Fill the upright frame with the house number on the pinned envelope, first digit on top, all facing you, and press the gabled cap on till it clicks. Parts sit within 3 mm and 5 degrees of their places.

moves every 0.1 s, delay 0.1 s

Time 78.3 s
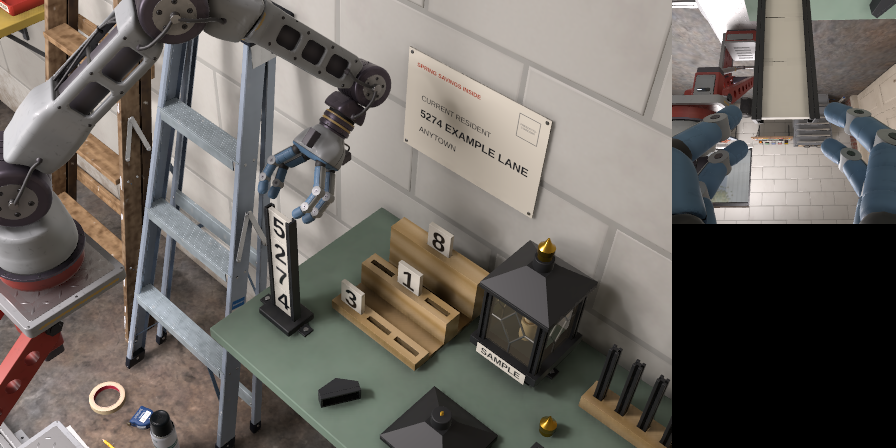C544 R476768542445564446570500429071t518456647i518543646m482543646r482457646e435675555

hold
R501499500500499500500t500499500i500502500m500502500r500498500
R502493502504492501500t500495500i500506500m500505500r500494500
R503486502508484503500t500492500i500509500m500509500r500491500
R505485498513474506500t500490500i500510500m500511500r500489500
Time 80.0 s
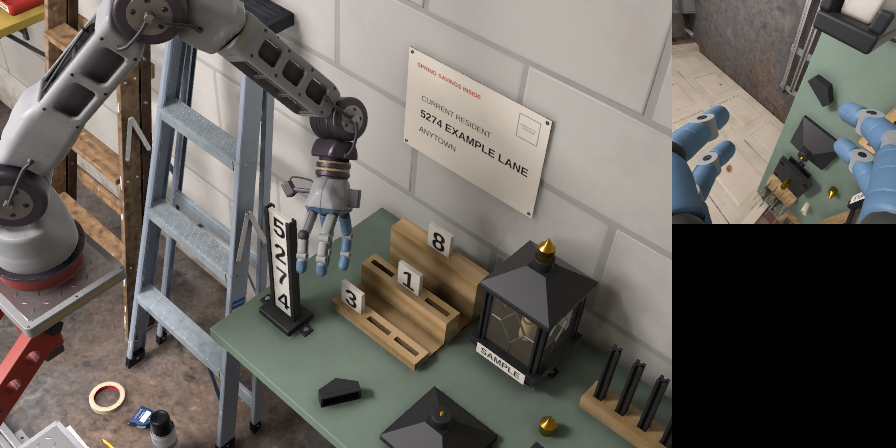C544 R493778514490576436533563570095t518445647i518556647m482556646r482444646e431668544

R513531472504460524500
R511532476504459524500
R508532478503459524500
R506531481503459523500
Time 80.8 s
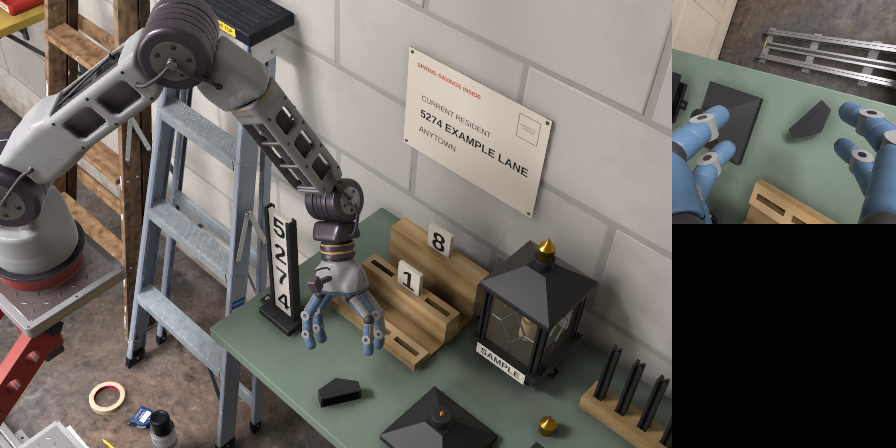C544 R502805493507582444414534538095t518445647i518556647m482556646r482444646e442679530

R497533486502463519500
R496526491502472514500
R497516495501482509500
R498507498501491504500
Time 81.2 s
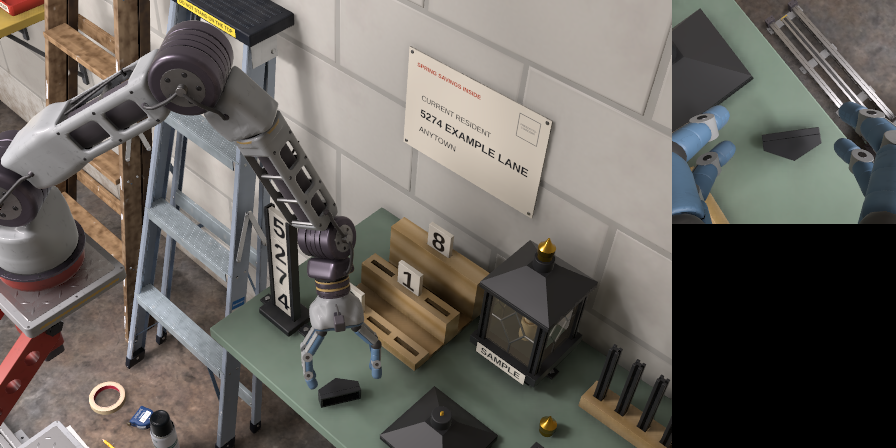C544 R502819487512587451401505485095t518445647i518556647m482556646r482444646e446685523

hold
R500500500500500500500
R500500500
R500501500t500503500i500498500m500498500r500502500
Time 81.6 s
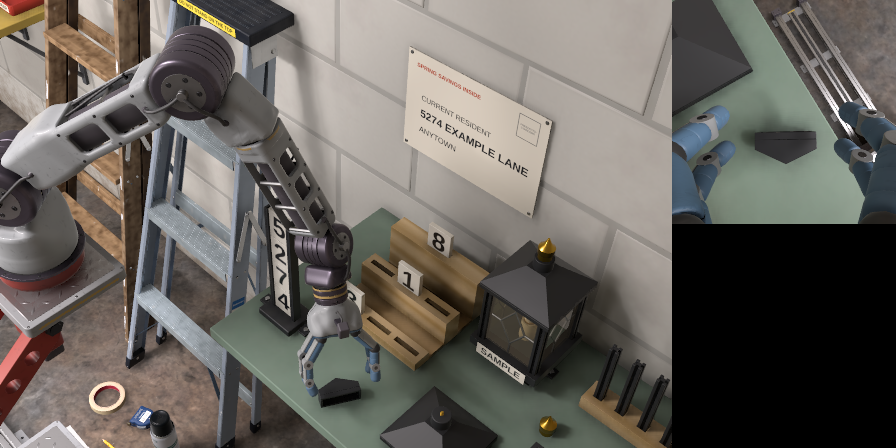C544 R501822486513588454404500473095t518445647i518556647m482556646r482444646e446686522

R500510500t500502500i500499500
R500520500t500509500i500487501m500486501r500513501
R500525500t501500500i500499500m500498500r500502500
R500523500t500501500i500496500m500495500r500505500
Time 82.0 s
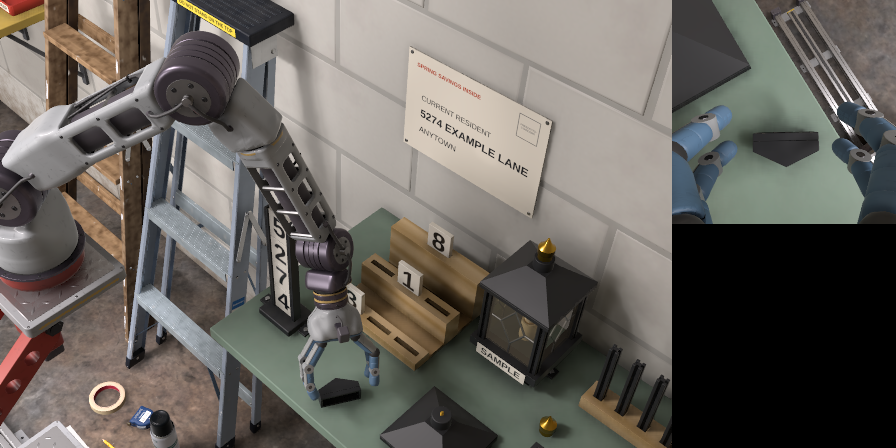C544 R501827486512588454404500474088t518448647i518552647m482551647r482448647e448689522

R500519500t500498500i500503500m500504500r500497500
R500514500i500501500
R500507500
hold
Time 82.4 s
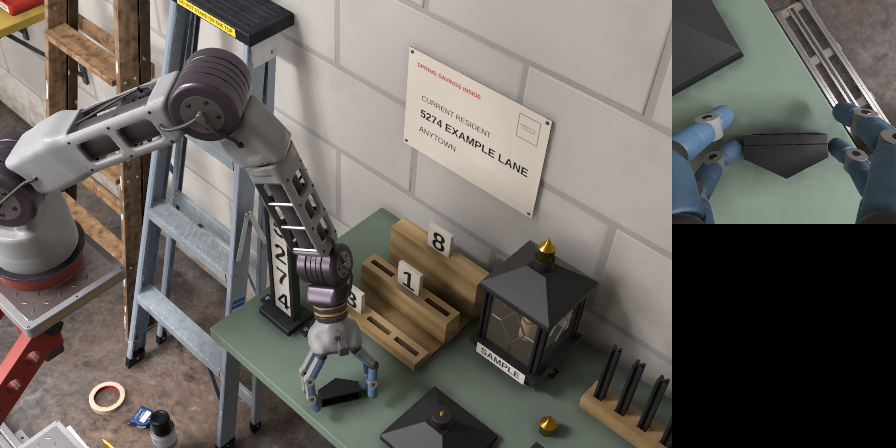C544 R501834486512588454404500474086t518448647i518551647m482550647r482450647e452695521

R500500500
hold
Rt500503500i500499500m500499500r500501500
Rt500506500i500496500m500496500r500504500
hold
Ri500496500m500496500r500504500
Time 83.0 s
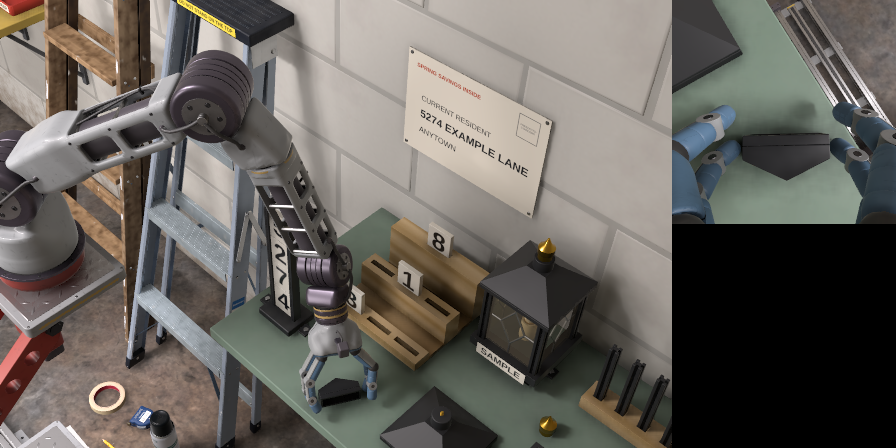C544 R501835486513588454404500474083t518451647i518550647m482550647r482450647e452696521

Ri500496500m500496500r500504500
Rt500501500i500496500m500496500
Rt500502500
Rt500501500i500496500m500496500r500505500
Rt500510499i500483498m500482498r500518498
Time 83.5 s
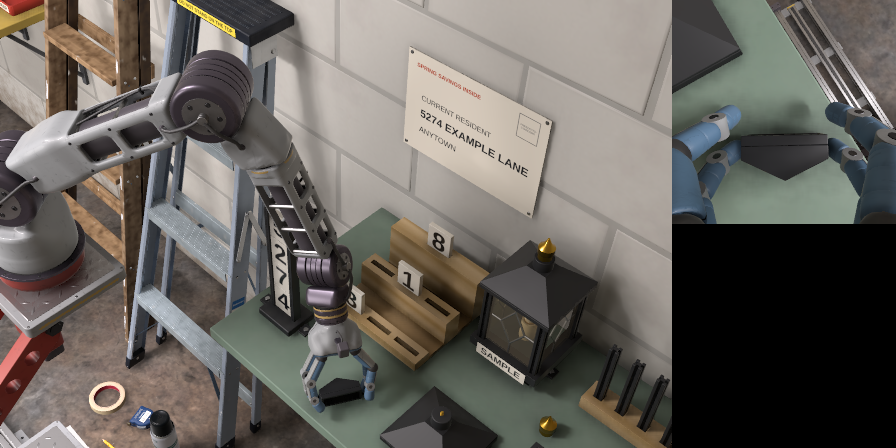C544 R501835486513588454404500474073t518455647i518544647m482546647r482455647e452696521

Rt500519497i500471494m500469494r500531494
Rt500498500i500505500m500499500r500500499
Rt500491501r500499500
hold
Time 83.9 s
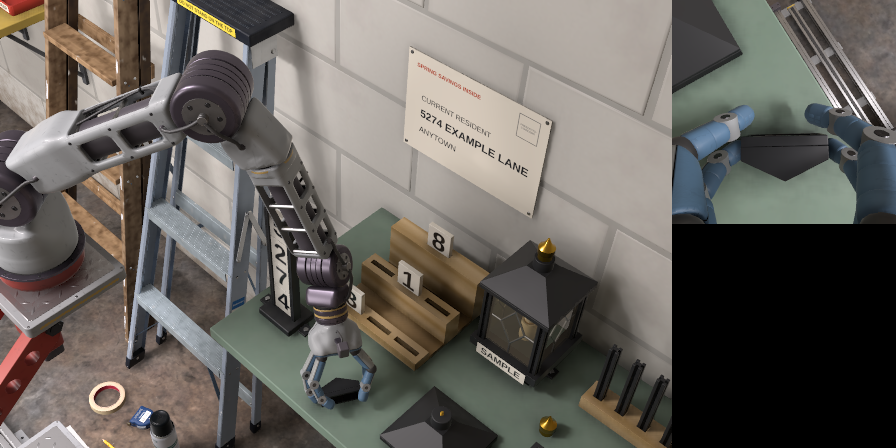C544 R501835486513588454404500474053t518463646i518532646m482544647r482455646e452696521

hold
Rr500502500
Rr500503500
Rm500498500
Rr500504500
hold
Rr500504500
Rm500497499
Rr500504500
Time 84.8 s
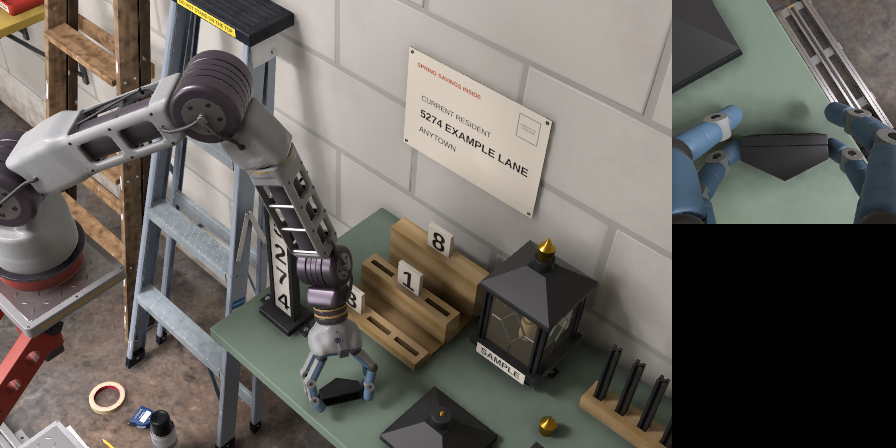C544 R501835486513588454404500474071t518456647i518544647m482545647r482455647e452696521

R500497500
R500494500m500496500r500505500
R502489502
R504485504
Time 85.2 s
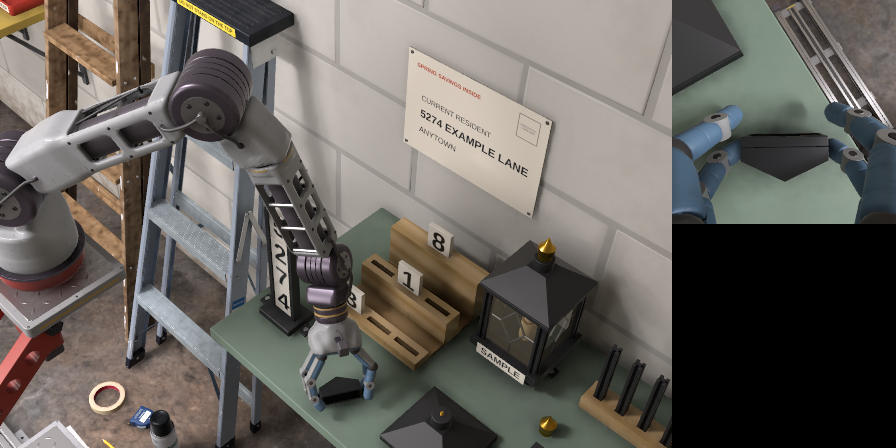C544 R501834486513588454404500474071t518456647i518544647m482545646r482455647e452695521

R506482506
R507483507
R505489505m500495501
Rr500505500
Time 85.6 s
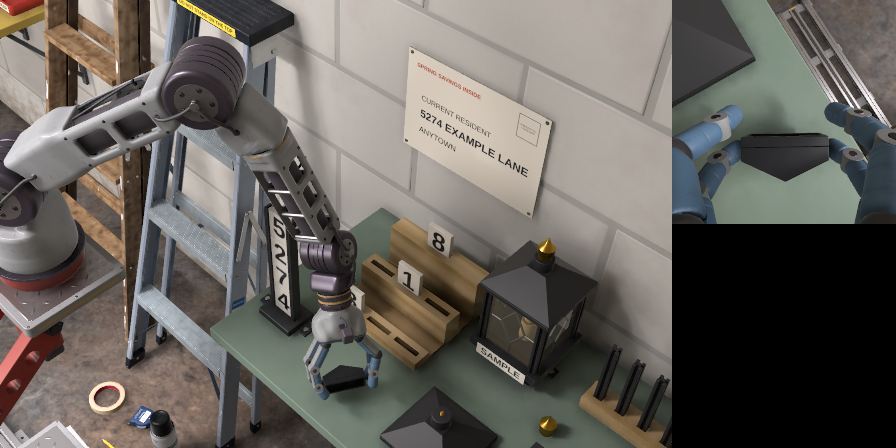C544 R504827488513588454404500473071t518456647i518544647m482545646r482456647e449691523

hold
Rm500494500
R500499500500501499500
R502492503499506497500
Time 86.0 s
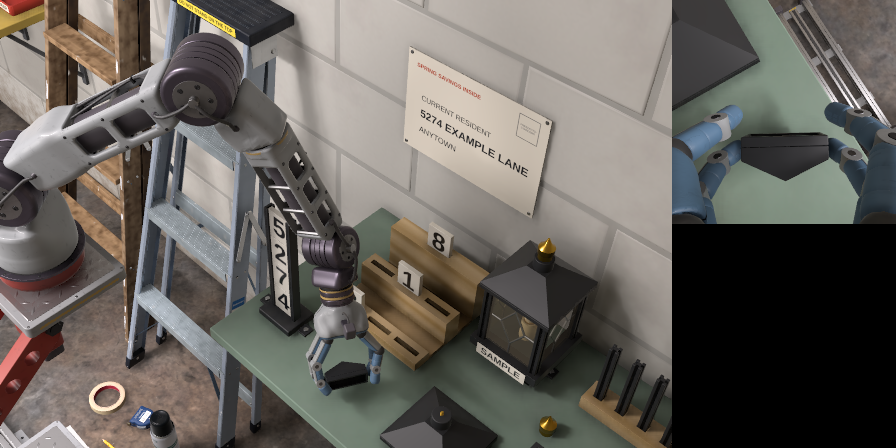C544 R504826489513588454404500474071t518456647i518544647m482545647r482456647e449690524

R505483506499513493500r500506499
R507472512498523488500m500494499
R506464517497531483500m500493499
R504460523497535480500r500506500
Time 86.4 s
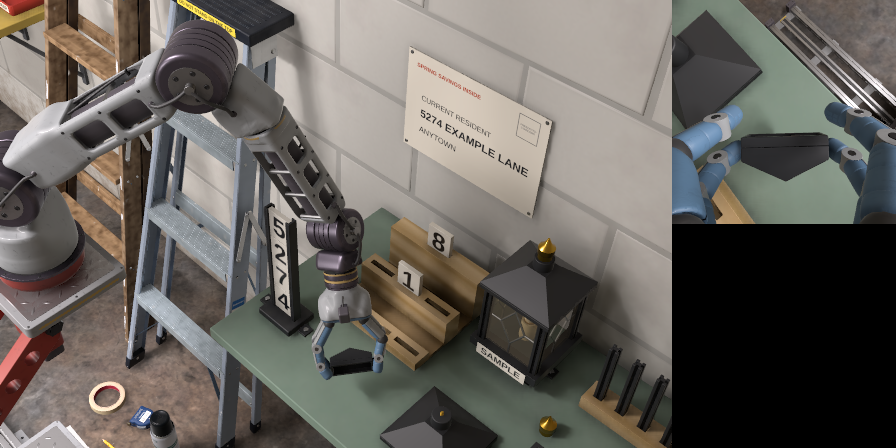C544 R506819491512586450401510492071t518456647i518544647m482545647r482456646e447687527

R501458526497537478500
R499458529497537477500
R497460531497537476500
R495463532498536476500
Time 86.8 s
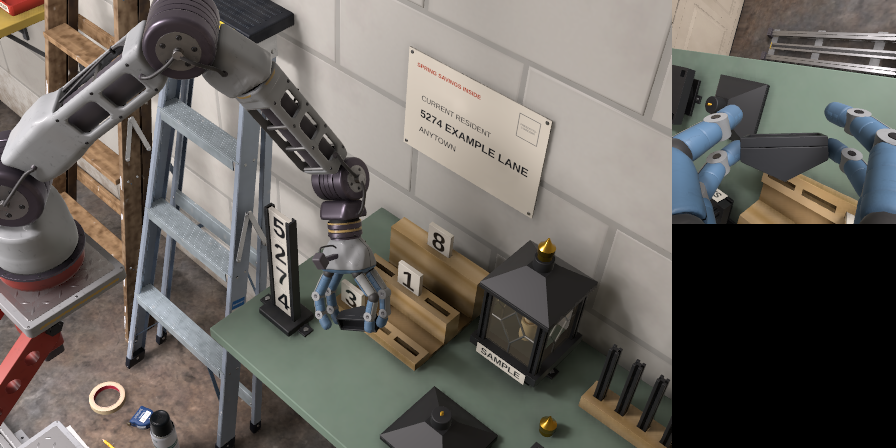C544 R506802502509580441418540541071t518456647i518544647m482544646r482455646e441678537

R494465534498536476500m500493500r500507500
R494468534497536475500
R493471535497536475500
R491472536497536475500r500507500
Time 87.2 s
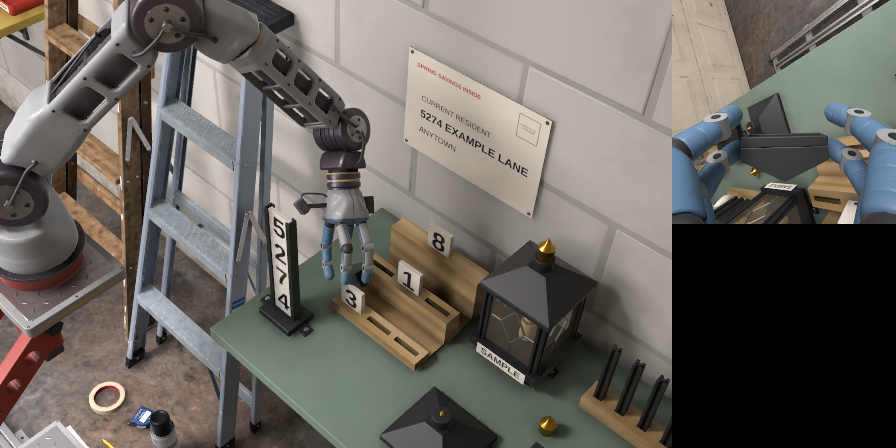C544 R503785518504575434476565572071t518456647i518544647m482544647r482456646e435673547

R490472538497536475500
R489474540496535474500
R488475540495535474500m500492500r500507500
R488477537495535475500
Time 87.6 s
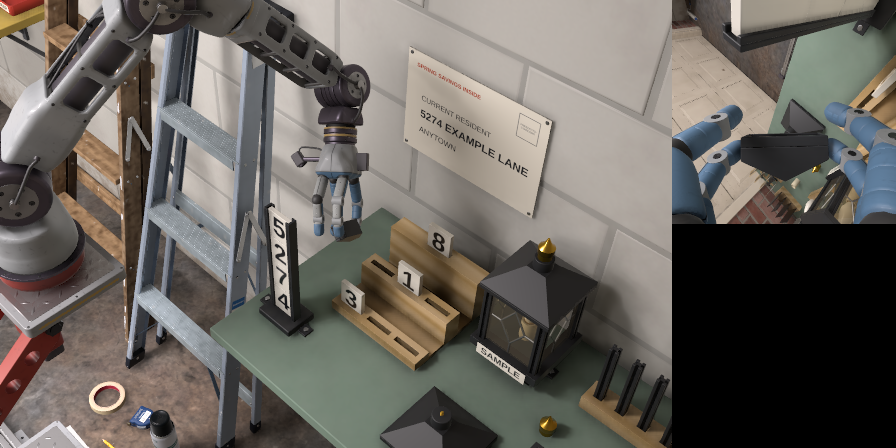C544 R498773534496572431539565565071t518456647i518544647m482545647r482456646e431670555

R488480532494536475500r500508500
R488483526493536476500
R488487521491536478500
R486489515489537479500
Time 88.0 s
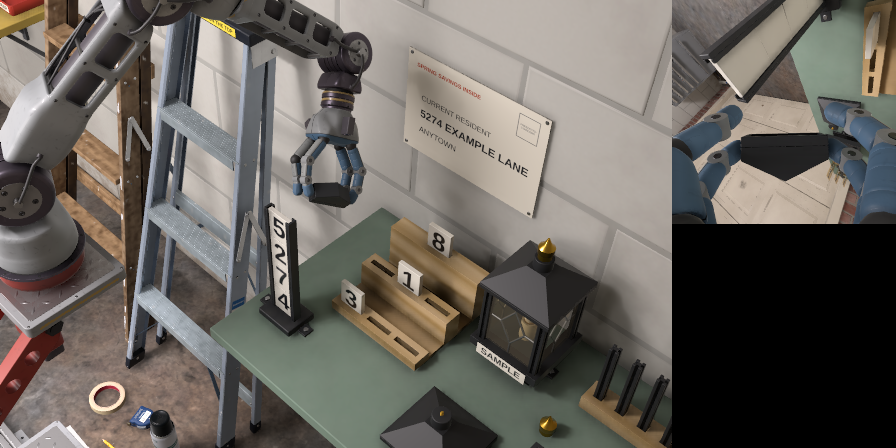C544 R493765547484569429585546526071t518456647i518544647m482544647r482456647e429671562

R483491510487537481500m500491499
R480497499485537484500
R479504488483537487500
R480512480481535491500
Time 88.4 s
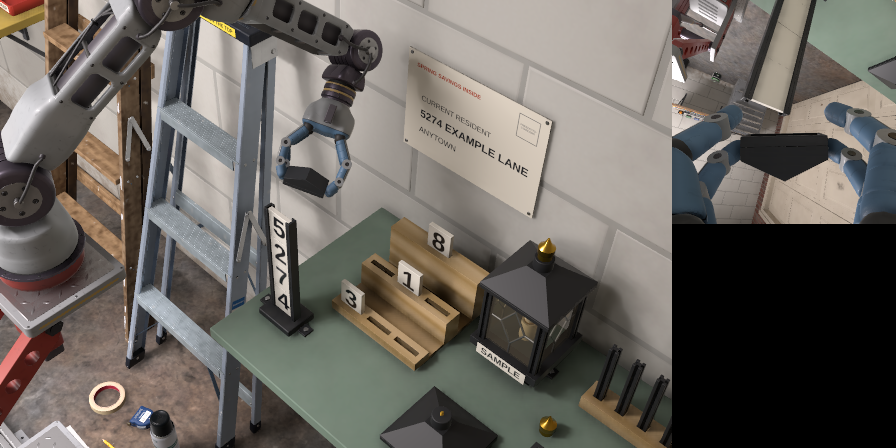C544 R484762549463562431593521469071t518456647i518544647m482544646r482456647e432674564

R481517478481531494500
R486517483485523497500r500509500
R491512489490515498500
R496506496495508499500
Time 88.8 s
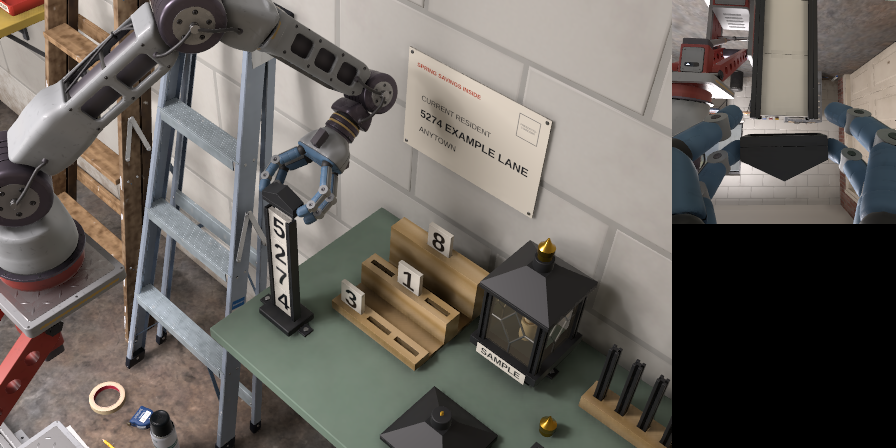C544 R477768542440549437573503432071t518456647i518544647m482544646r482455647e440682560

hold
R500500500
R500500500500500500500r500510499
Rm500492500
R500500500
R500502498m500491500
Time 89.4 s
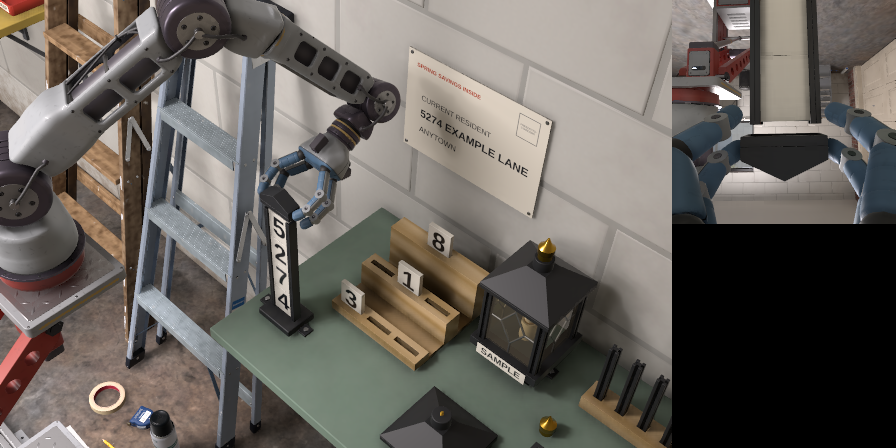C544 R476769541437548439570500429071t518456647i518544647m482544646r482456647e442684559

R499505497500500501500
R499506497
R500506499
R500506500m500490500
